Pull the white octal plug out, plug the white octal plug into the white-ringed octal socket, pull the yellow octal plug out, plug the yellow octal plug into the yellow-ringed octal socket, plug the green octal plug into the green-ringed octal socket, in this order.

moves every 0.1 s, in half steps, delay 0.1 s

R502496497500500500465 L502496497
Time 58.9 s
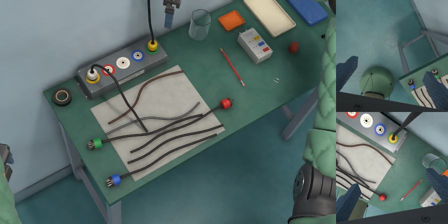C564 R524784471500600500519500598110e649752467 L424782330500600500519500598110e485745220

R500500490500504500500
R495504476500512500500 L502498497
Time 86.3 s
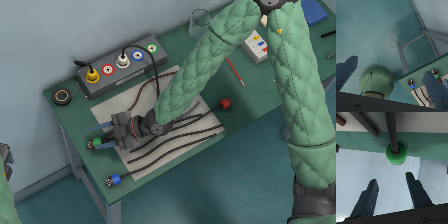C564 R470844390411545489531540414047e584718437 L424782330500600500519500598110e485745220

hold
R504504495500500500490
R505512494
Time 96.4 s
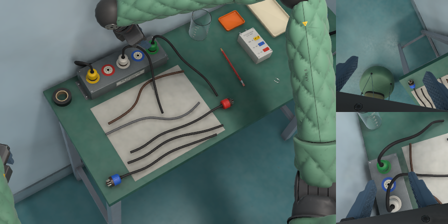C564 R504810463543586526550501413055e599716442 L424782330500600500519500598110e485745220

R504466478
R503484490
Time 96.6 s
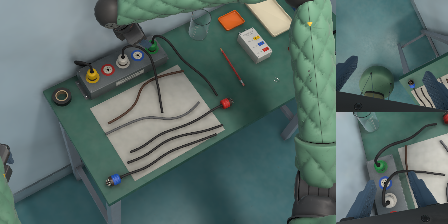C564 R505805460543586526550501413055e601713440 L424781330500600500519500598110e485745220

hold
hold
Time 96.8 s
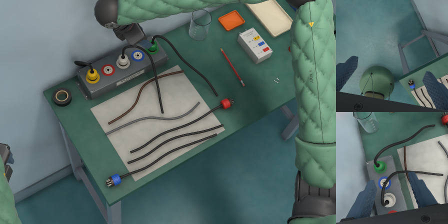C564 R505804459544586525550500413055e601712440 L424782330500600500519500598110e485745220

hold
hold
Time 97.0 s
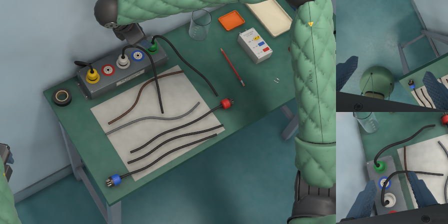C564 R505805459544586525550500413055e601712440 L424782330500600500519500598110e485745220

R502494497
R502494497
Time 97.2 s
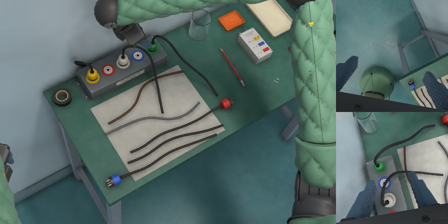C564 R505804459544586525550500413055e601712440 L424782330500600500519500598110e485745220

R502494497
hold
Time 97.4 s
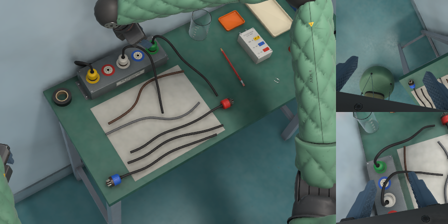C564 R505804459544586525550500413055e601712440 L424782330500600500519500598110e485745220

hold
hold
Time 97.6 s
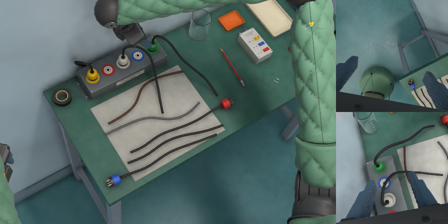C564 R505804459544586525550500413055e601712440 L424782330500600500519500598110e485745220

hold
hold
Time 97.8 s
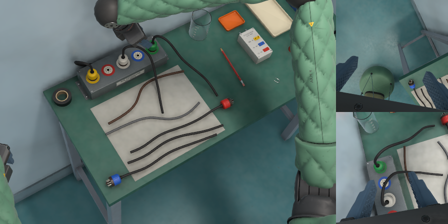C564 R505804459544586525550500413055e601712440 L424782330500600500519500598110e485745220

R502496497
hold
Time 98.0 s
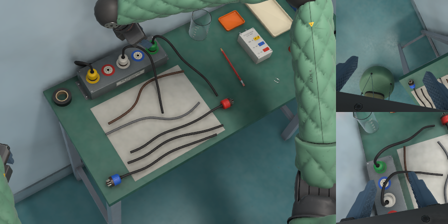C564 R505804459544586525550500413055e601712440 L424782330500600500519500598110e485745220

done
